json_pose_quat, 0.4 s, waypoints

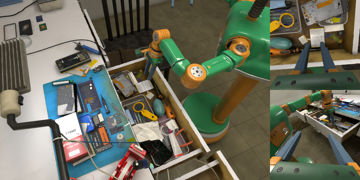R 361 -77 288, -26 92 -30, 95 18 -27, 80. L 403 271 111, 15 13 -98, 71 -71 1, 29. Camera 235 819 836, 22 -51 -83, -92 -38 -1
{"right": {"position": [0.361, -0.077, 0.288], "rotation": [0.517, -0.575, -0.567, -0.285], "gripper": 0.080}, "left": {"position": [0.403, 0.271, 0.111], "rotation": [0.033, -0.919, -0.381, -0.094], "gripper": 0.029}}

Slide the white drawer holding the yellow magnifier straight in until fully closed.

{"right": {"position": [0.360, -0.077, 0.288], "rotation": [0.516, -0.575, -0.567, -0.285]}, "left": {"position": [0.318, 0.265, 0.144], "rotation": [0.024, -0.922, -0.381, -0.059], "gripper": 0.008}}
